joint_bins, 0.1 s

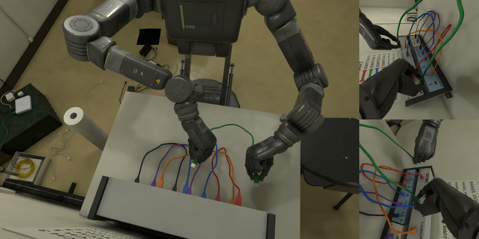R joints 112 16 -107 96 55 -47 22, 572 49 987, 57 -20 -80, 38 93 4, 2, tips 15 35 124, 16 60 125, 7 45 63, -10 43 56, -22 42 51. L joints 38 39 -16 103 66 -64 -80, 590 237 936, 78 5 -63, -6 100 0, 2, tips 15 -35 124, 16 -59 125, 7 -45 63, -10 -43 56, -22 -42 51. Torso joints 249. Camera 756 89 1653, -41 -15 -90, -17 98 -9

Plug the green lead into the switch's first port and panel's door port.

126 123 125 116 135 142 107 1 128 128 128 128 128 128 128 128 128 128 128 128 128 128 128 127 124 126 116 134 134 111 0 128 128 128 128 128 128 128 128 128 128 128 128 128 128 128 128
